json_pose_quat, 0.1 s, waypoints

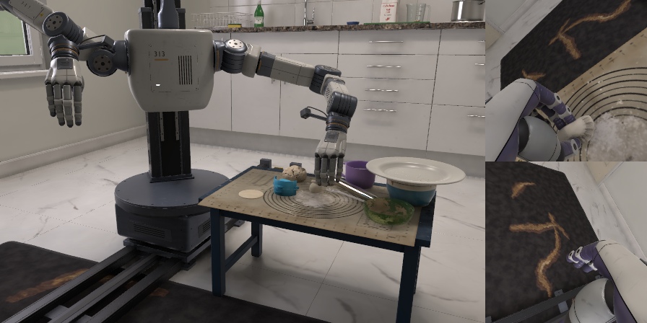R 496 -293 277, 0 0 -100, 100 0 0, 96, tips 15 -12 123, 21 106 124, 4 106 125, -13 107 122, -28 104 102. L 569 332 76, 0 0 -100, -72 69 0, 16, tips 15 -30 124, 21 -60 125, 4 -62 125, -13 -56 121, -27 -58 109. Camera 1527 -219 437, -91 30 -27, 31 95 0
{"right": {"position": [0.496, -0.293, 0.277], "rotation": [0.000, -0.707, -0.707, 0.000], "gripper": 0.096, "thumb": [0.015, -0.012, 0.123], "index": [0.021, 0.106, 0.124], "middle": [0.004, 0.106, 0.125], "ring": [-0.013, 0.107, 0.122], "little": [-0.028, 0.104, 0.102]}, "left": {"position": [0.569, 0.332, 0.076], "rotation": [0.001, 0.391, -0.921, 0.000], "gripper": 0.016, "thumb": [0.015, -0.030, 0.124], "index": [0.021, -0.060, 0.125], "middle": [0.004, -0.062, 0.125], "ring": [-0.013, -0.056, 0.121], "little": [-0.027, -0.058, 0.109]}}

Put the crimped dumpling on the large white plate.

{"left": {"position": [0.570, 0.331, 0.080], "rotation": [0.002, 0.390, -0.921, 0.000], "gripper": 0.015, "thumb": [0.014, -0.031, 0.124], "little": [-0.027, -0.058, 0.110]}}
